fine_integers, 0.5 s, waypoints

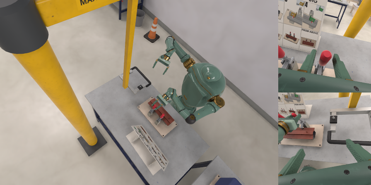R 451 -252 348, 57 34 -74, 51 -86 0, 106. L 607 29 209, 87 22 -44, 25 -97 0, 43. Base. Camera 1128 437 1566, -29 -39 -88, -91 41 12
45097,-25218,34811,-26720,-7261,-10212,10573,60728,2939,20886,-25389,-3186,-15790,4270,0,0,0

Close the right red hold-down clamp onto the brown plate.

45119,-25205,34798,-26722,-7261,-10212,10573,58883,2400,21547,-25401,-3189,-15777,5050,-3,-5,-1
